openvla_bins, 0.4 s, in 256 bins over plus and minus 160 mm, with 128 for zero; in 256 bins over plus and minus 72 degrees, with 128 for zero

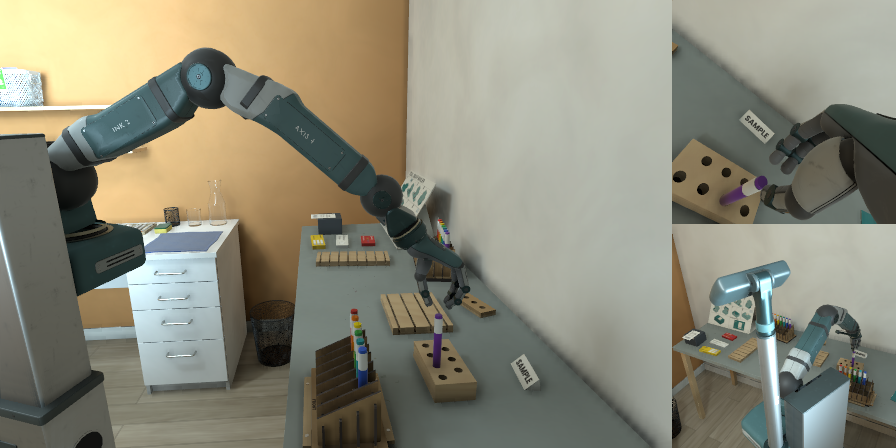R 198 146 795, 2 97 26, 100 0 -7, 22, tips 14 28 124, 24 65 125, 6 66 125. Base. Camera 534, -2 -97 -26

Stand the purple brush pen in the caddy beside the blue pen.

128 136 130 128 128 128 58 128 128 128 128 128 128 128 128 128 128 128 128
